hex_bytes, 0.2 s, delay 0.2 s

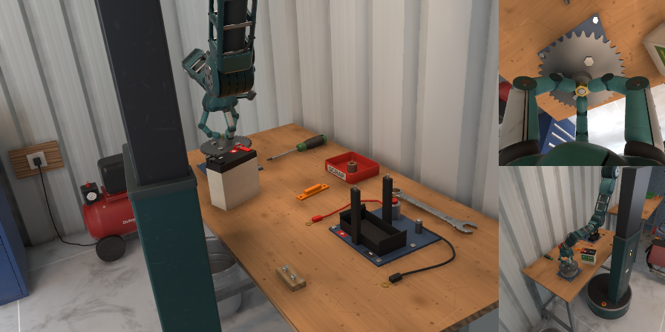R -123 477 1266, 0 100 -1, -54 0 -84, 22, tips 0 -20 135, 16 9 136, -16 9 136. Base. Camera 573, -4 41 91, 99 11 0

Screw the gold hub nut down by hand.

8007F77FF8137FF648D72800800800800800800800800800800800800
